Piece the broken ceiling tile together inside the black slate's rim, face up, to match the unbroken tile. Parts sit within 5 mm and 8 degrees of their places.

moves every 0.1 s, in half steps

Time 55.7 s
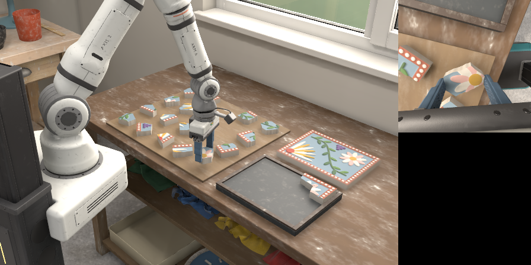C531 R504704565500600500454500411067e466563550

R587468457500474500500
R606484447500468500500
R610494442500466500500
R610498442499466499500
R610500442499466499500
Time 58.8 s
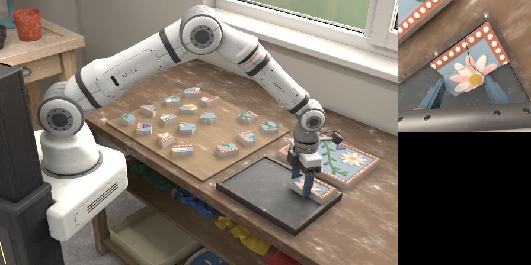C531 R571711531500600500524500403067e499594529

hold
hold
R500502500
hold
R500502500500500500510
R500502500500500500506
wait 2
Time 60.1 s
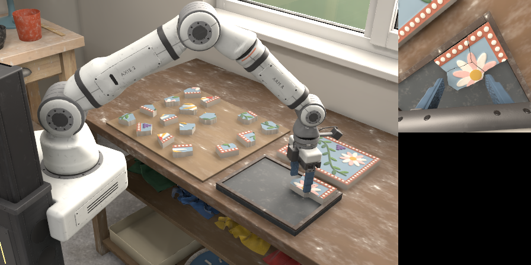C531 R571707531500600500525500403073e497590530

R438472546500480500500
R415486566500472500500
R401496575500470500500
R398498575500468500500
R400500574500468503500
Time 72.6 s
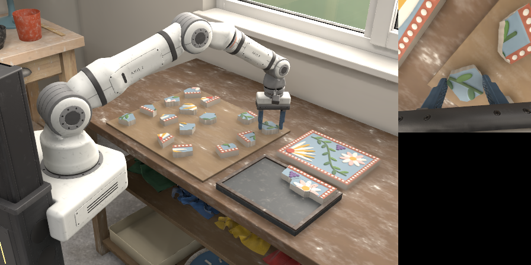C531 R562713621500600500400500500061e493612577

hold
hold
R500498500
R500488500
R500472497500498500500
R499456492500494500500
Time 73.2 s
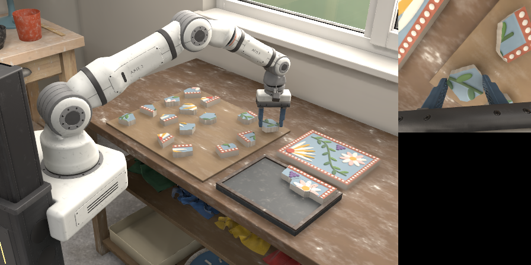C531 R562710620500600500400500499061e492610577

R497448479500486500500
R497456446500462500500
R495466412500436500500
R494482393500424500500
R493492390500424500500
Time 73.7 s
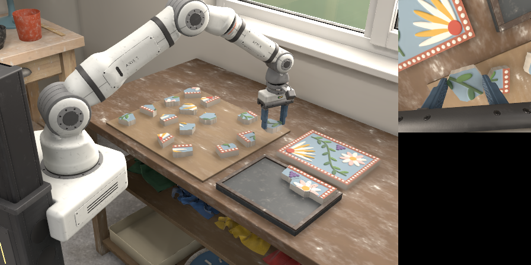C531 R561701601500600501412500453061e490596567

R494498393500422500500
R494498393499422499500
R494500393497422500500
R494500393499422501500
R494500393500422500500
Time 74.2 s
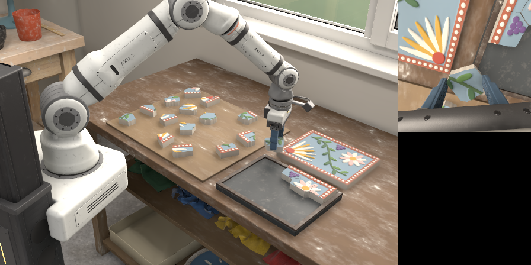C531 R560701572500600501465500406061e490586552

R492498391500422500500
R494498393499422499500
R495502394499424499500
R496506408499434499500
R494510425499446501500
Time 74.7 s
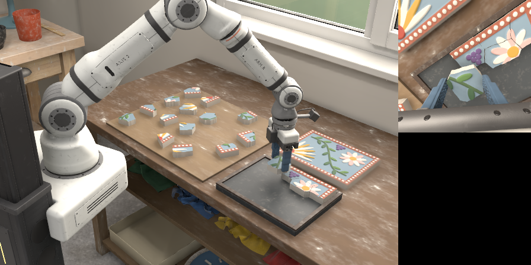C531 R558702545501600501530500404061e489581538

R495514448499460501500
R498516466500474500500
R500510484
hold
hold
hold
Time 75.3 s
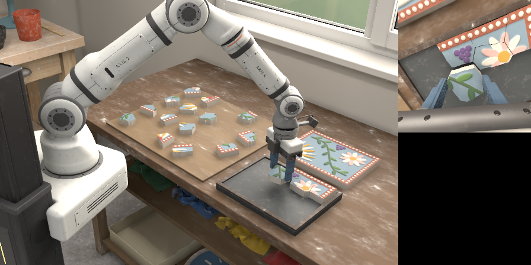C531 R558705539500600500544500410061e491582533

R500502500
R499506501500498500500
R499508501
R500510500
R500510500
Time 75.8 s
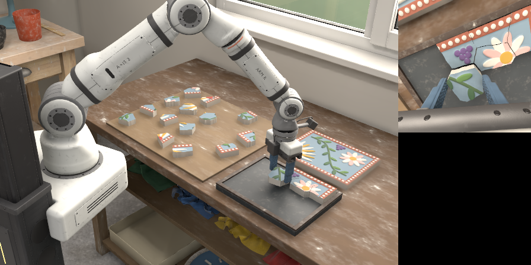C531 R557707539500600500545500411061e491583534

R501510501
R501508501
R501508499
R501510499
R500510500
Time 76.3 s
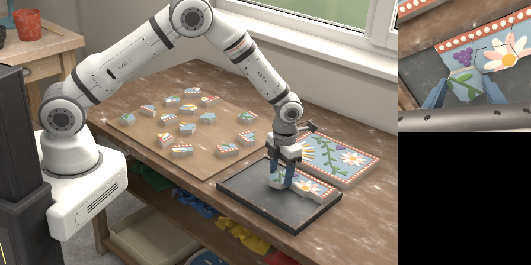C531 R558710539500600501545500411061e493585534

R500510500
R500508500
R501506499
hold
hold
R500500500
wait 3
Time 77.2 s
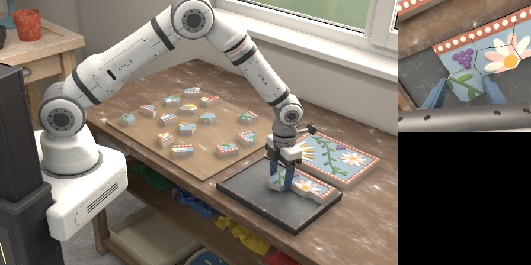C531 R558711539500600500545500411061e493586534

R500500500500500500510
R500502500500500500506
hold
hold
R500500500
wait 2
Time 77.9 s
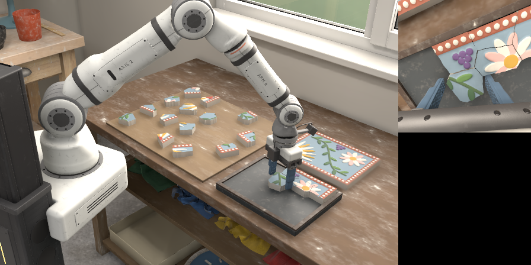C531 R558711539500600500545500411071e494586534

hold
R500494500
R500478500
R499464507500504500500
R496460529500512500500
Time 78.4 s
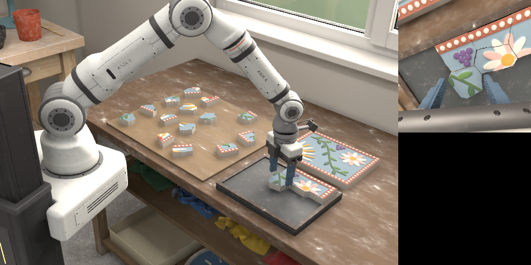C531 R558707540500600500544500410067e492584534

R491468559500524500510
R486480597500538500500
R483492621499550501500
R482498631499554501500
R482500631500554500500
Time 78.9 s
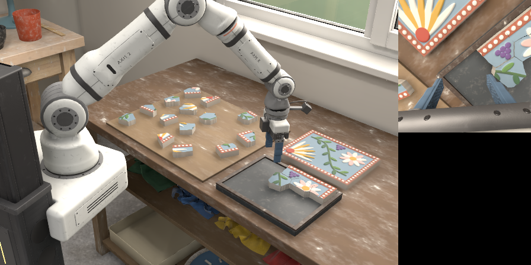C531 R555703566500600499509499400077e488582548

R481500630501554499500
R482500631503554500500
R484500630501554501500
R484500630500554500500
R482500631501554499500
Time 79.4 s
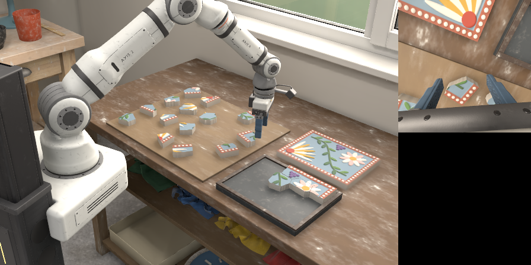C531 R550703600500600499461499408077e485588566

R481502630503554500500
R482502629501554501500
R483506621500552500500
R485512604501544499500
R489520579501532499500
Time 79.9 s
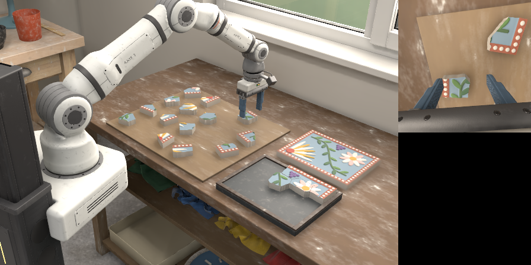C531 R545704633500600499423500436077e482600583

R494524549503520500500
R497522524501512501500
R499510510
hold
hold
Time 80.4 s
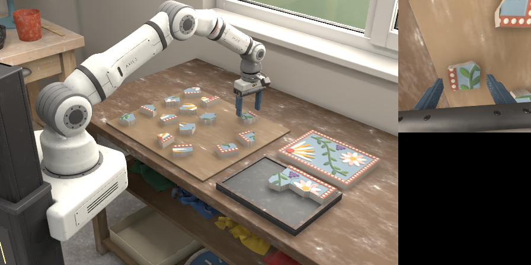C531 R545708640500600500417500445077e482606587

hold
R500512500
R500522500
R500524500
R500518500
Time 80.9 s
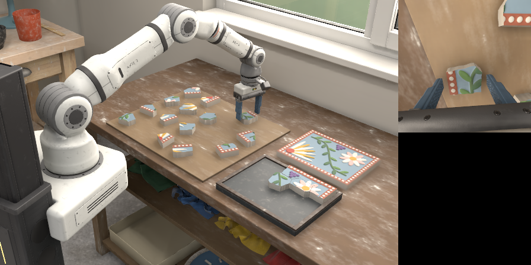C531 R545712640500600500417500444077e483608588

R499512499
R499508499500500500472
hold
hold
hold
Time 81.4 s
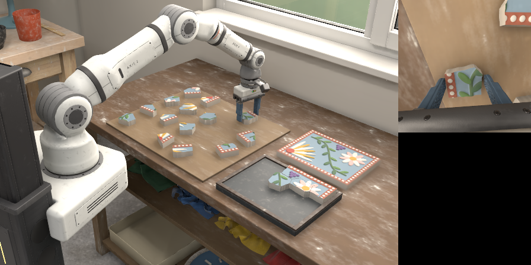C531 R545714640500600500417500444063e483609588

hold
hold
R500498500
R500486500
R501470499
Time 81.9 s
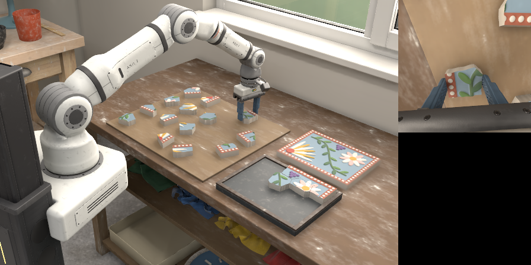C531 R545712640500600500417500444060e483609588

R502452489
R504446471500498500500
R512454433500496500500
R518470393500494500500
R521486371500494500500
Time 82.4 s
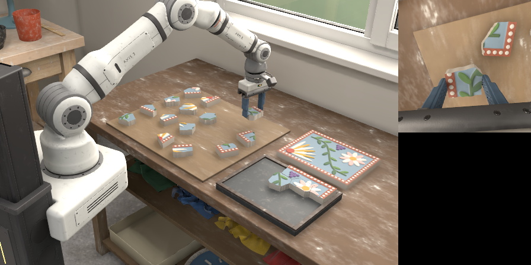C531 R547702627500600500418500442060e483596579

R521494368500492500500
R522498370497492500500
R522498367497494500500
R522500367500494500500
R521498368500492500500
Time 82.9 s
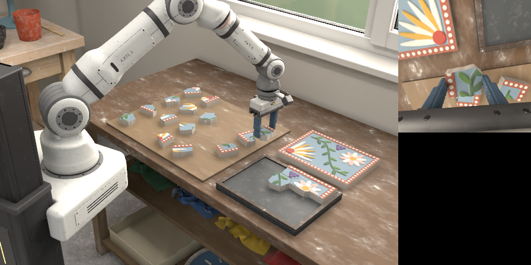C531 R553701592500600500422500437060e486586561

R521500368500492500500
R522502373499492499500
R519506388497494500500
R516508410499496501500
R509514439500498500500
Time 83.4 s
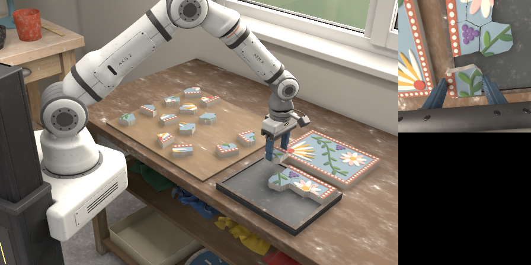C531 R558703559500600500427500432060e489583545

R505516461499498499500
R503510481
hold
hold
hold
R499502501
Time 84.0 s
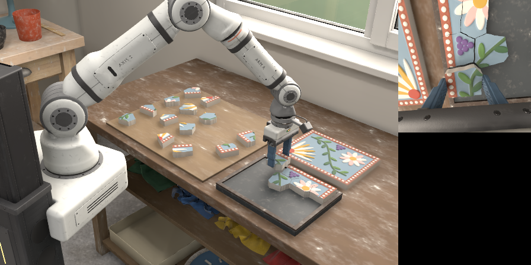C531 R558705555500600500427500432060e491584542

R497506500
R497510500
R499510499
R499510499
R500510500
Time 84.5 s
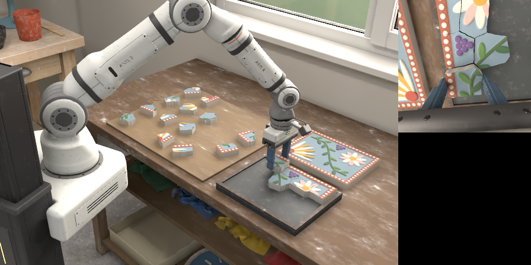C531 R558707555500600500427500432060e492585543

R500510500
R501508499
R501508499
R501510499
R500510500
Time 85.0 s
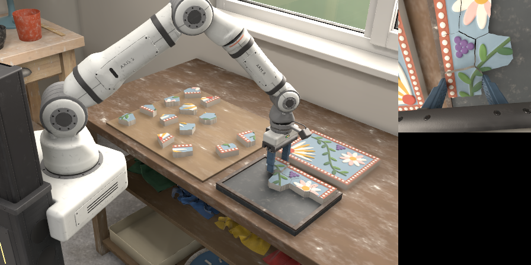C531 R558710555500600500427500432060e493587543

R500510500
R500508500
hold
R500500500
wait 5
R500500500500500500510
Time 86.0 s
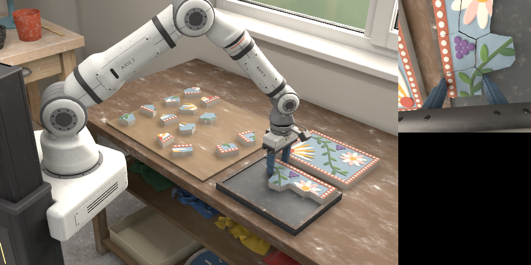C531 R558711555500600500427500432060e493588543

R500500500500500500505
hold
hold
R500496500
R500482500
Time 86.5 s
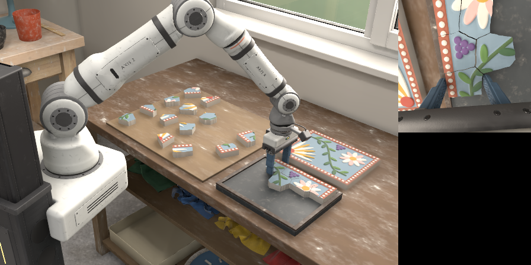C531 R558711555500600499427500432065e493587543

R496468502501498499500
R482462514501494499500
R466462532500490500500
R441474557499482501500
R419488576500476500500
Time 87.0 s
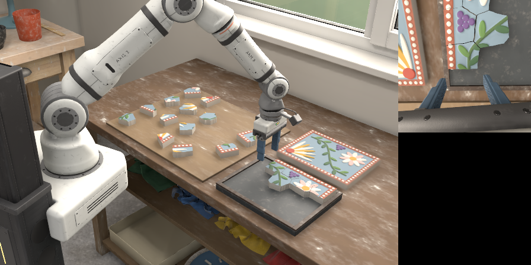C531 R549703564501600500435500424065e486579546

R409496585500472500500
R409498585501472501500
R412500585501472501500
R412500585500472500500
R410500586500472500500
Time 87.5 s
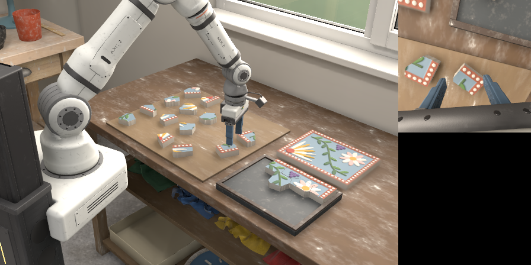C531 R525703587501600500456500410065e474572558

R409500585500472503500
R409500585500472503500
R409500585501472501500
R409502585500472500500
R414504582500472500500
